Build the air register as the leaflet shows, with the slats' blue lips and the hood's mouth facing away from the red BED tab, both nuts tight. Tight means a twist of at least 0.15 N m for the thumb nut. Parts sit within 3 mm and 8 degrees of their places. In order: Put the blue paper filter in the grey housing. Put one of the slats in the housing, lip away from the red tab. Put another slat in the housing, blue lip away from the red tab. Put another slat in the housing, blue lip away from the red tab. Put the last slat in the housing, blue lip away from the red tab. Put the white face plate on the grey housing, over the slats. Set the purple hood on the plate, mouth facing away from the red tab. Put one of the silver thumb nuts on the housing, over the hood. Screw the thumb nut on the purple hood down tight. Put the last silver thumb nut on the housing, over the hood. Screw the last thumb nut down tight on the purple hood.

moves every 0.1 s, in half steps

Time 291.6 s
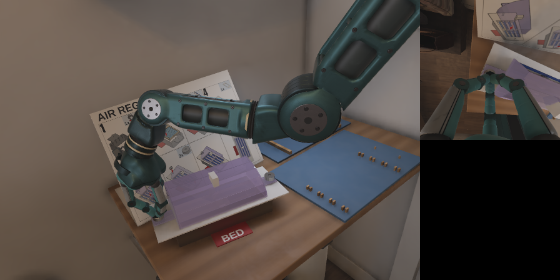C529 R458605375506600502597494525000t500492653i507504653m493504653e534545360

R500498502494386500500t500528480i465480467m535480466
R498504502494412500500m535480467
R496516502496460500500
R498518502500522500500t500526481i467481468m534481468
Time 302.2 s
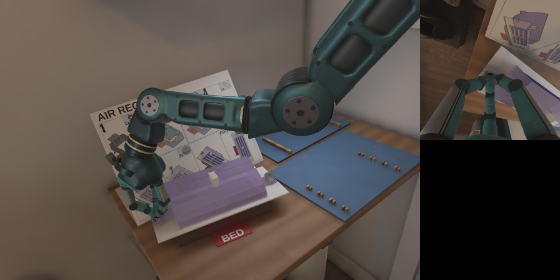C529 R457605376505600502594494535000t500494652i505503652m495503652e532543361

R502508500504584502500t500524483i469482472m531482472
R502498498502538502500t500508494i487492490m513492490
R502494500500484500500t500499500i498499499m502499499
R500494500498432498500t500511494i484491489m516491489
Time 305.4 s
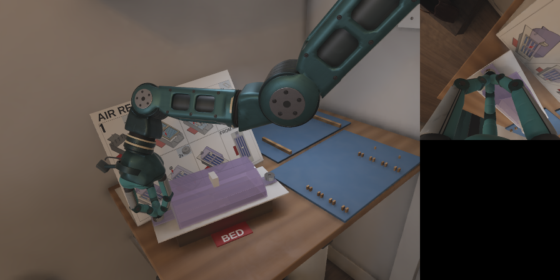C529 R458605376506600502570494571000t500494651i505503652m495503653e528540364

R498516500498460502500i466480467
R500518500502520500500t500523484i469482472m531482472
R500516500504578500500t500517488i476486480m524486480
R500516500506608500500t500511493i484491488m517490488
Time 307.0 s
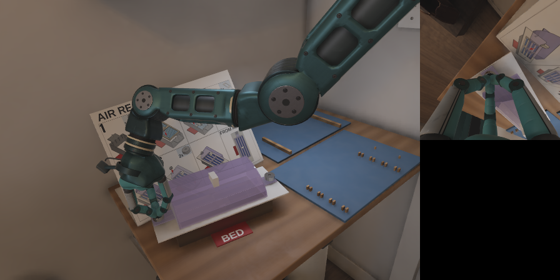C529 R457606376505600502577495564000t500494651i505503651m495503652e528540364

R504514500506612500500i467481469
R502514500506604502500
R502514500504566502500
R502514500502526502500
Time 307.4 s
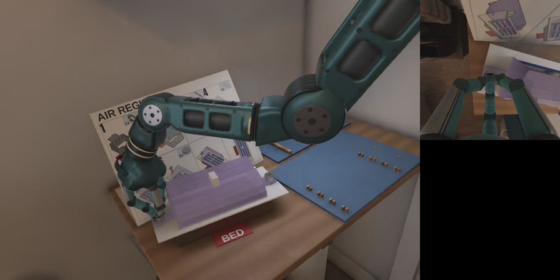C529 R457606376505600502599495510000t500494651i505503651m495503651e535546358

hold
Rm533481469
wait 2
R502500500500502498500t500523484i470482473m530482473
R502490500500494498500t500500502i497498500m503498500
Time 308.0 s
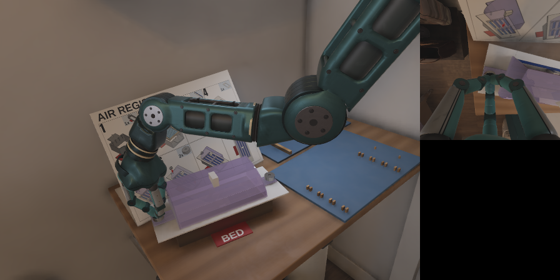C529 R458606376505600502599495509000t500494651i505503652m495503652e535546358

R498488500498454498500t500502499i495497497m505497497
R500492500496412498500t500514492i481489486m519489486
R500496502494390500500t500526482i468481471m532481471
R498500502494390500500t500528480i465480467m535480467
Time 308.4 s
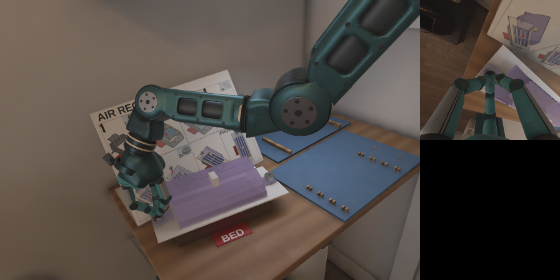C529 R458604375506600502580494560000t500493652i506503652m494503652e531542363

R496516502496426500500m534480468
R498532500498476500500
R502526500502540500500t500525483i468482471m532482471
R502526500506592500500t500526481i467481468m534481468
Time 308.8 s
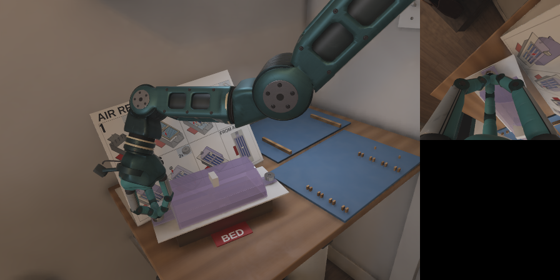C529 R457606376504600502567495574000t500494651i505503652m495503652e527539365

R502526500506610500500i466481468
R502526500504610500500
R502512500502580500500t500522485i471483475m529483475
R502494500502534500500t500503498i493496495m508496495
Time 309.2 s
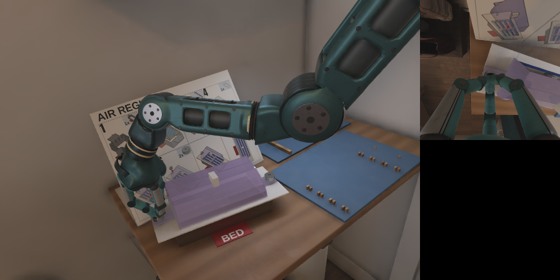C529 R457606376505600502599495516000t500494651i505503652m495503652e535545359

R502488500500476498500t500499501i499499500m501499500
R500488500498424500500t500511494i484491490m515491490
R500494502494394500500t500522486i472484477m528484477
R500498502494384498500t500528480i466480467m534480467
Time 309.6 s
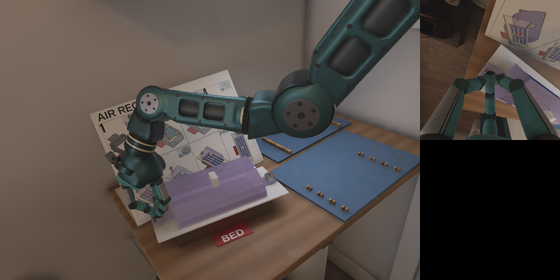C529 R458604375506600502584494554000t500493652i506503652m494503652e531543362

R498510502496412500500
R496530500496460502500t500526481i467481468m533481468
R498530500500522500500
R502524500506578500500i467481469m533481469
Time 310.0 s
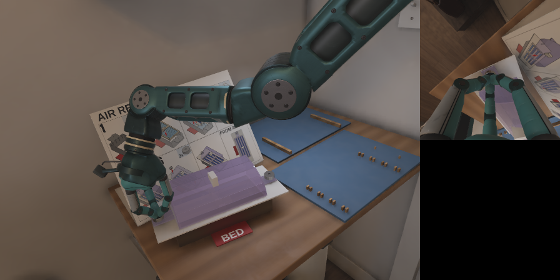C529 R457606376505600502563496577000t500494651i505503651m495503652e526538365

R500526500506608500500
R500526500506612500500
R500516500504590500500t500523483i469482472m531482472
R502498500502548500500t500512492i482490486m518490486
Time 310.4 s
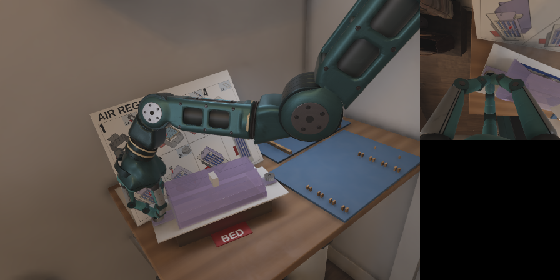C529 R457606375505600502599495515000t500494651i505503651m495503651e534545359

R502488500500496500500t500502502i499499501m501499501
R500488502498438500500t500506497i489494494m511494494
R500492502496400498500t500517489i476486481m524486481
R500496502494386498500t500529479i464479466m536479466
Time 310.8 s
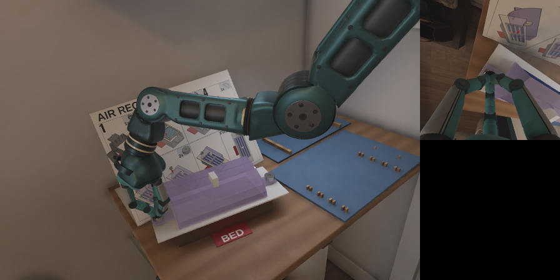C529 R458604375506600502587494549000t500493652i506503653m494503653e532543362

R498504502494400500500t500528480
R496524502496444502500t500527481
R498532500500502502500m534480468
R502526500504564500500t500526482i467481470m533481469
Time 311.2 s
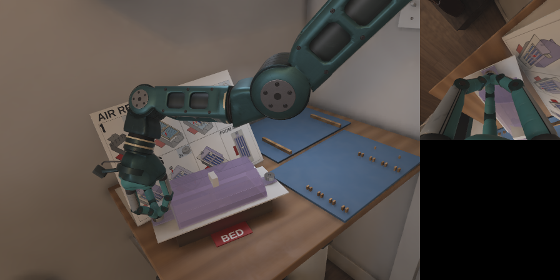C529 R457606376504600502560496580000t500494651i505503652m495503652e526538366

R502526500506594500500t500527481i466480468m534480468
R502526500504586500500
R502526500502560498500
R502524500502530498500
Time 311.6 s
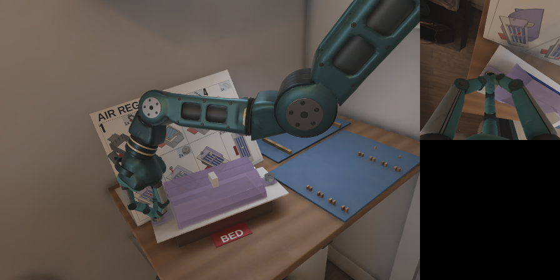C529 R457606376504600502594496534000t500494651i505503652m495503652e533544361

hold
hold
R502524500500502498500
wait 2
R504526500502526498500
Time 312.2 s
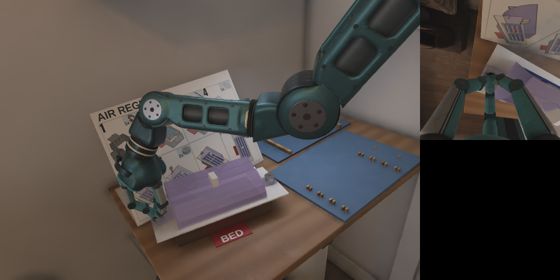C529 R457606376504600502595496531000t500494651i505503652m495503652e533544360

R504526500502548498500
R504524500502536498500
hold
R502524500500504498500
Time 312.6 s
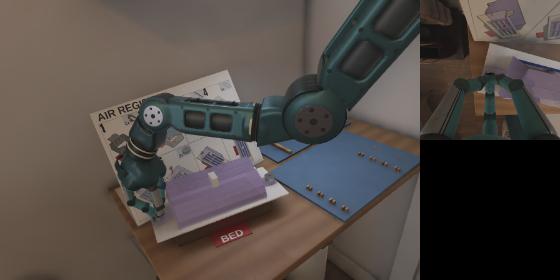C529 R457606376504600502600496509000t500494651i505503652m495503652e535546358

hold
hold
R502504500500504496500t500524483i469482472m531482472
R500488502500498496500t500500501i497498500m505497497
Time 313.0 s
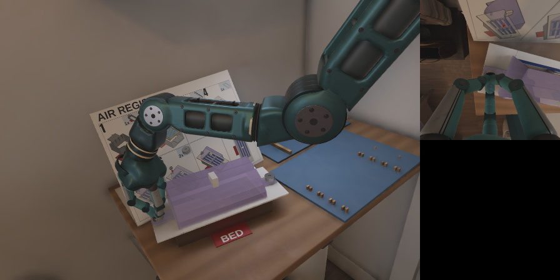C529 R457606376504600502600496508000t500494651i505503652m495503652e535546358

R498484502500458498500t500503499i494496497m506496497
R498488502496416500500t500514492i480488486m520489486
R502496500494394500500t500526482i468481470m532481471
R500498502494388500500t500528480i465480466m535480467
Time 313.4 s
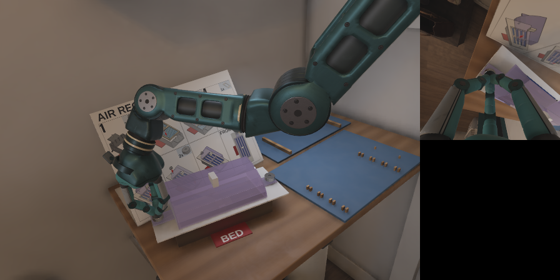C529 R457604376506600502582494557000t500493652i506503653m494503652e531542362

R498514502496422500500
R496532502
R500530500500534500500t500525482i467481469m532481469
R502522500504588500500t500526481i466481468m534480468
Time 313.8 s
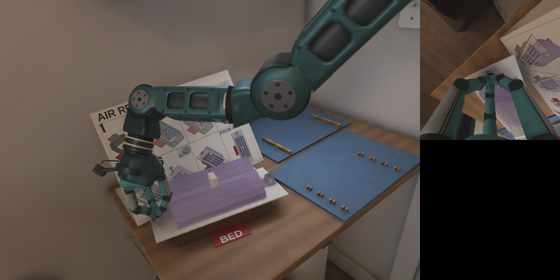C529 R457606376505600502566496575000t500494651i505503652m495503652e526539365

R504522500506610500500
R504522500506612500500
R502510500504582500500t500523484i470483473m530483473
R502492500502538500500t500507495i488493491m512493491
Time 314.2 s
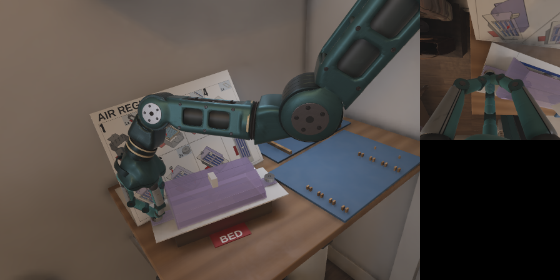C529 R457606376505600501599495512000t500494651i505503652m495503652e534545359

R500484500500484500500t500499501i499500500m501500500
R498486502498432500500t500510494i485491490m515492490
R500494502496400498500t500521487i473484478m527484478
R502498502494388498500t500528480i465480467m535480467
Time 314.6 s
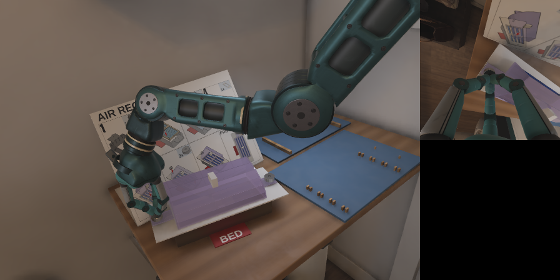C529 R457604376506600502587494549000t500493651i506503652m494503652e531543362

R498508502494404500500
R496526500496450502500t500526481
R498532500500508500500t500524483i468482470m531482471
R502522500504568500500t500518488i475486480m525486479
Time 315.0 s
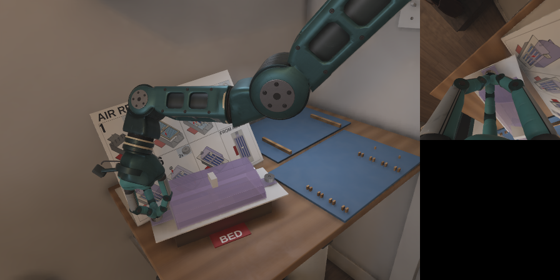C529 R457606376505600501562496578000t500494651i505503651m495503652e526538366

R504522500506594500500t500524482i469482470m532482470
R502522500504584500500t500525482i468481469m533481469
R502520502502558500500
R502520502502528500500
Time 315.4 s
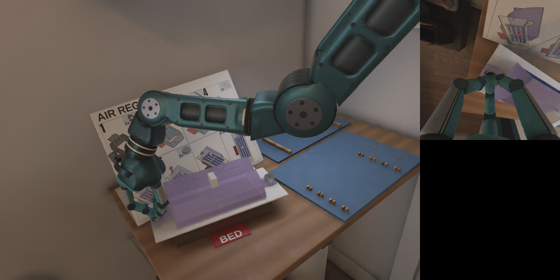C529 R457606376504600501595495532000t500494651i505503651m495503651e533544361

Rt500526482i467481469
hold
hold
hold
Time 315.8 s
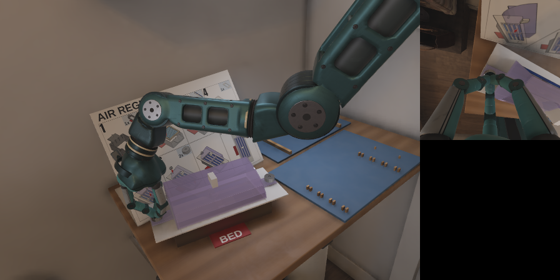C529 R457606376504600501595496529000t500494651i505503651m495503651e533544360

R502520502502526498500
R502520502504548498500
R500520502502536500500
R500520502502514500500
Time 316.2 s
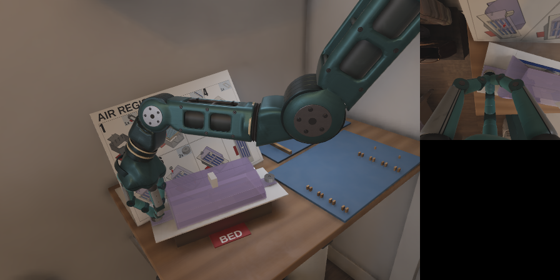C529 R457606376504600501600496508000t500494651i505503651m495503651e535545358

hold
hold
R500520502500502498500
hold
hold
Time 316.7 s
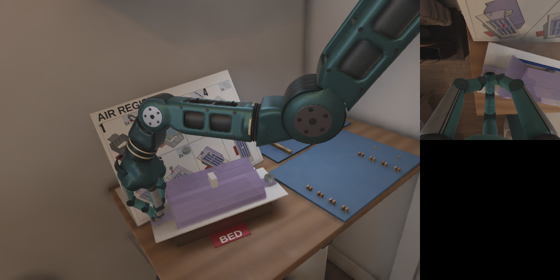C529 R457606376504600501600495507000t500494651i505503651m495503651e535545358

R500504502
R500490502502498496500
R496486502502478490500m533481469
R494488500503458486500t500525482i467481469
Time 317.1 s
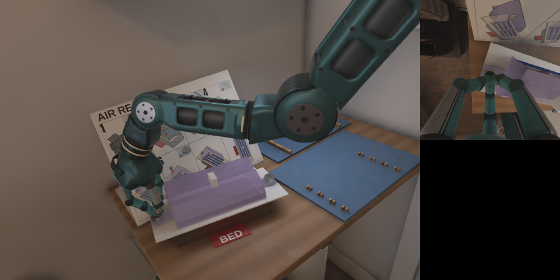C529 R456604376510599503598490518000t500494651i505503652m495503652e533545359

R496492500503448482500t500516489i477487480m523487480
R496494498503448480500t500497498i498499495m502499495
R496498498503468488500t500484501i513508500m487508500
R498502500t500483502i515509501m485509501
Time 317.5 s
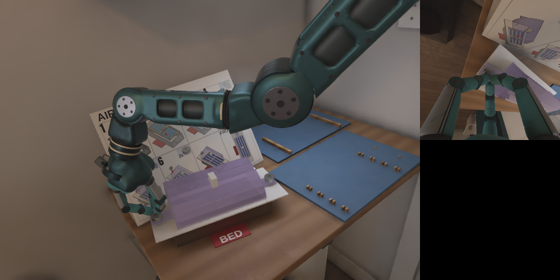C529 R456604376518598510587479545009t500485651i510506650m490506650e524538361

R500512502500498500500
R502518502t500495501m493504502
R502520500
R500518500t500503500i498499500m502499500
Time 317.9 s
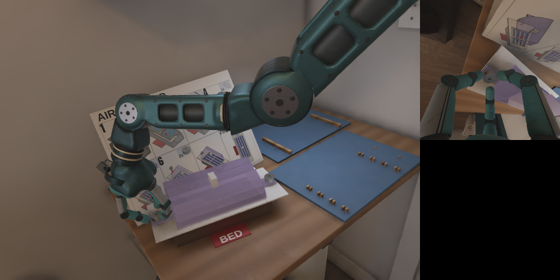C529 R456607376518598510586479546031t500476652i521512652m480512652e524538361

R498512500t500509500i493496500m507496500
Rt500511500i490494500m510494500
Rt500503498i496497498m505497498
Rt500512492i483490489m516491489
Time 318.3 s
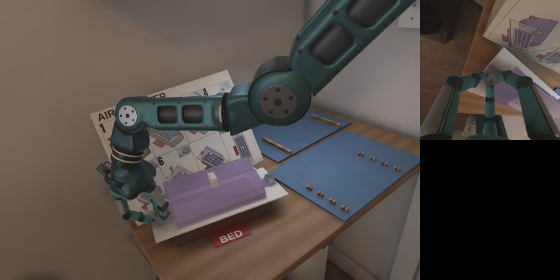C529 R456608376518598510586479546021t500481653i517510653m484509653e524537361

Rt500522485i471483477m528484477
Rt500527483i467481473m531482474
Ri468482475m530483477
Rt500525485i472484480m526485481
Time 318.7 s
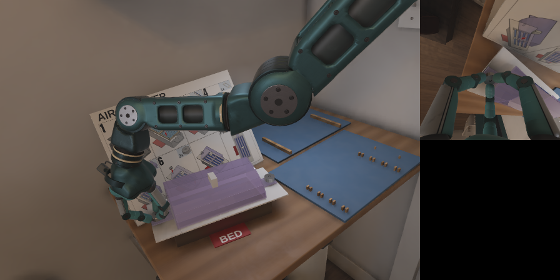C529 R456608376518598510586479546015t500483651i514508650m488507649e524538361

Ri471483478m528484478
Rt500526484i470483477
hold
R502504500
R502508500
R502512500500502500500
R502514500498512500500
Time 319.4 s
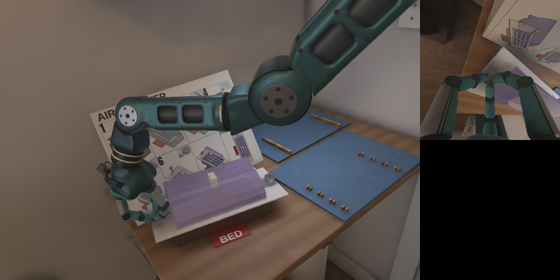C529 R456608376518598510587479545015t500483651i514508650m488507649e523537361

R500514500498522500500
R500514500498526500500
R502514500500526500500
R502514500500526500500
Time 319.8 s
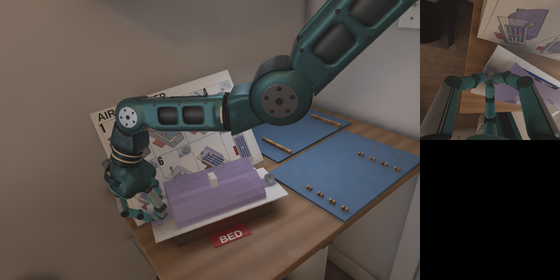C529 R456608376520598507593479530015t500483651i514508650m487507649e523537360

R502514500498526500500
R502514500498516500500
hold
R502514500500502500500
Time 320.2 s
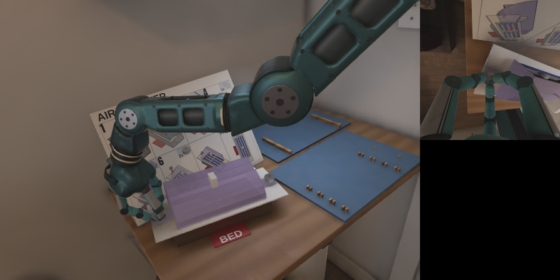C529 R456608376521598504596479519015t500483651i514508650m487507649e523537360

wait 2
Rt500514493i484491490m516491490
Rt500499500i499500500m501500500
Ri501500500m499500500
Rt500499499i502501500m498501500
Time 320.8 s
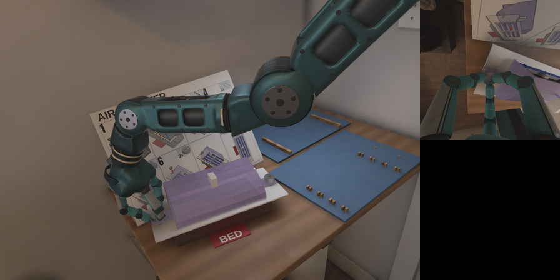C529 R456608376521598504596479518017t500481652i514508649m487508649e523538360

hold
hold
R502508498500482500500i502501502m498501502
R502502498498452500500
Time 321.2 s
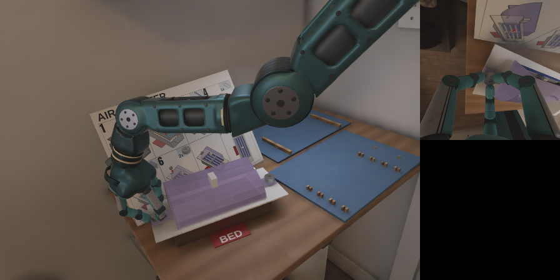C529 R456608376520598506594479528019t500480651i515508649m486508649e524538360

R502500500498448500500t500502500i500500502m499501502
R500502500500472500500i499499501m501499500
R500502500500492500500t500502500i498499500
hold
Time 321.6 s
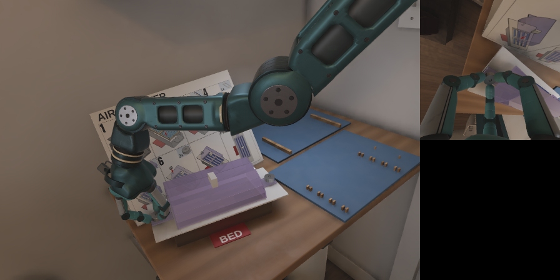C529 R456608376519598510587479545019t500481651i515509650m485509650e524538361

Ri498499499
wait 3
R500506500
R500510500
R500512500500504500500
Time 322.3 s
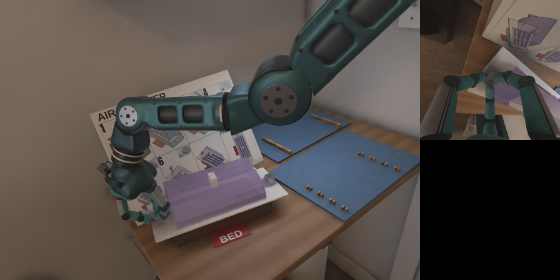C529 R456608376518598510587479544019t500481651i515509650m485509650e523537361

R500510502500516500500
R500510502500524500500
R500510502500526498500
R502510500500526498500
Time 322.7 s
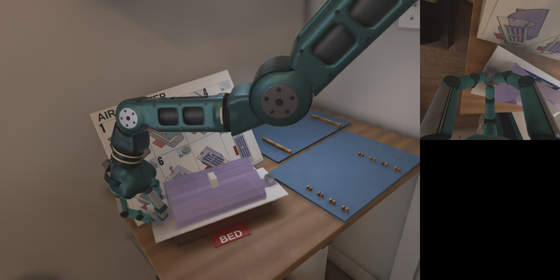C529 R456608376520598507593479531020t500481651i515509650m484509650e523537361

R502510500500526500500
R502508500500520500500i498500500
R502508500498510500500i499500500m504498499
Rt500502499m504498499
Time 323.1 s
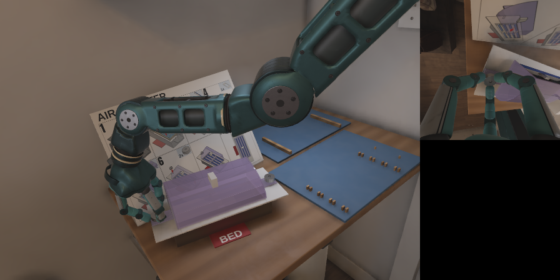C529 R456608376520598504596480518020t500481651i515509649m484509650e524538360

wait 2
Ri497500500m505498498
Rt500503499i496499500m506497498
Rt500504498i495499499m507496497
Rt500505498i494498499m508496497
Rt500502499i497499499m504498498
Rt500499500i501500500m499500500
R504506498500484498500
R504502496500452498500
R502498498500446500500t500507497i492495497m509495496
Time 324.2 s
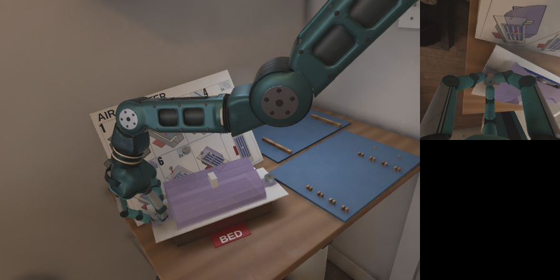C529 R456608376520598507592479533023t500480651i516510650m483510650e524538361

R500498500500470500500t500518491i479488488m522487487
R500498500500492500500t500522488i474485482m527485482
Rt500523487i472484480m528484480
Ri475486482m525486482
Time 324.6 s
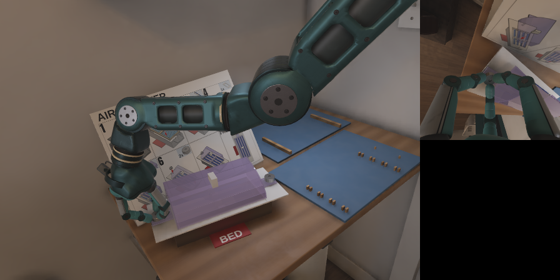C529 R456608376519598510587479545015t500483650i513508649m487507649e523537361

Ri474485481m525485481
Rt500523486i474485480m526485480
Ri473484480m527485480
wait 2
R500506500
R500510500
R500514500498506502500
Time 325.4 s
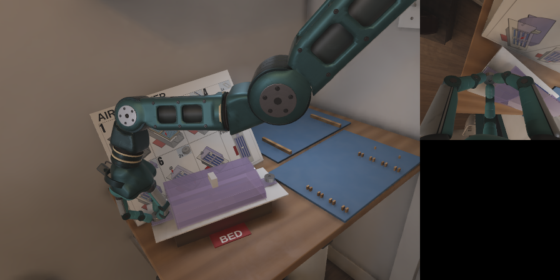C529 R456608376519598510587478545015t500483650i513508649m487507649e523537361

R500514500498516500500
R500514500498524500500
R500514500500526500500
R500514500500528500500
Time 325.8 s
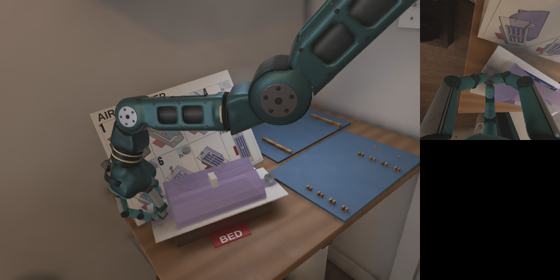C529 R456608376520598507592479532015t500483650i513507649m487508649e523537361

R500514500500528500500
R500514500498522502500
hold
hold
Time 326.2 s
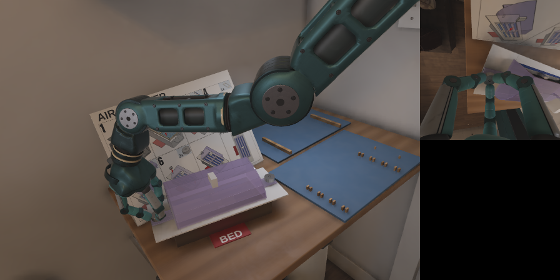C529 R456608376521598504596479519015t500483650i513507649m487508649e524538360

R500514500500502500500
hold
hold
Rt500521488i476486482m525486482
Rt500511495i487493493m513492493
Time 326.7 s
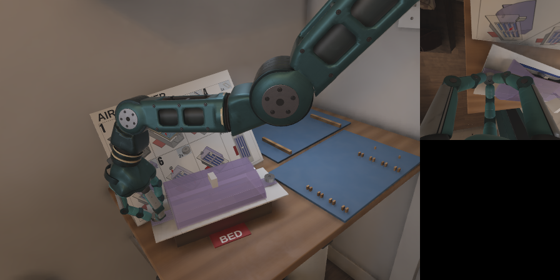C529 R456608376521598504596479519015t500483650i513507649m487508649e523537360

R502510498500484500500t500499500i502501501m499501501
R502506498500452500500t500494502i507504503m493504503
R500504498498448500500t500506498i493496498m506496498
R500504500498472502500t500518491i480488488m519489488
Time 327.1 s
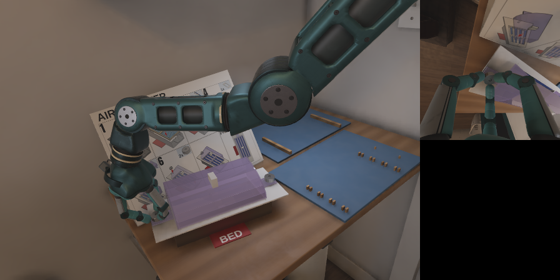C529 R456608376520598509590478539020t500480651i515509650m485509650e523537361

Rt500514494i484491492m517490491
Ri486492493m514492493
Rt500512494i485491492m514492492
Rt500513494i484491491m515491491
Rt500514493i483490490m516491490
Ri482490489m517490489
Rt500515492i481489488m518489488
Rt500516492m519489488
R502510500i480488487m520488487
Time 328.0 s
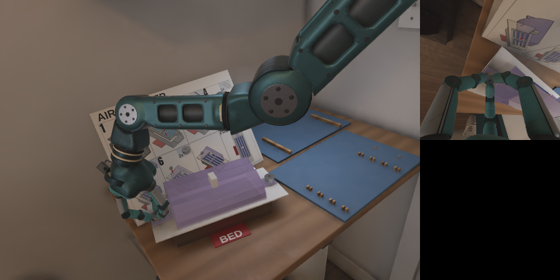C529 R456607376518598510587479545015t500483651i513508650m487507650e523537361

R502514500t500517491i479488486m521488486
R502516500500506498500t500518490i478487485m522487485
R502516500500516498500t500519490i477487484m523487484
R502516500498524500500t500519489i476486483m524486483
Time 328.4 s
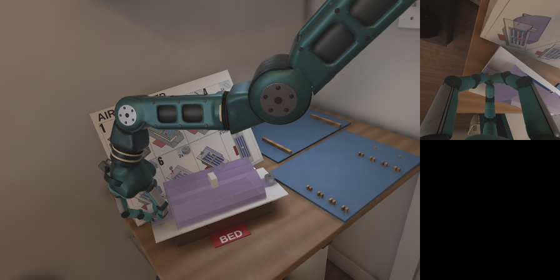C529 R456607376519598509590479538014t500484650i513507650m487507650e523537361

R502516500498526500500
R502516500500528500500t500521488i475485481m526485481
R502516500500528500500
R502518498500522498500i473485479m528484478
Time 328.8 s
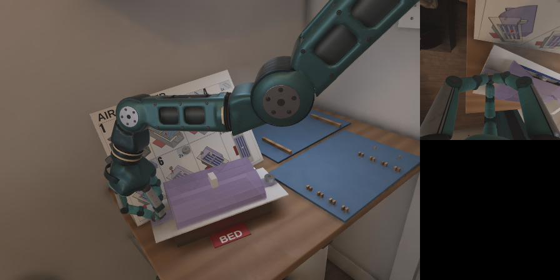C529 R456607376520598504596480521012t500488648i512507650m487508650e524538361

Rt500518490
Rt500519489i472484477m529483476
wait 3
Rt500517491i474485480m527484479
Rt500506497i486492491m515491490
Rt500494503i502501500m499500500
Rt500489504i508504502m493504502
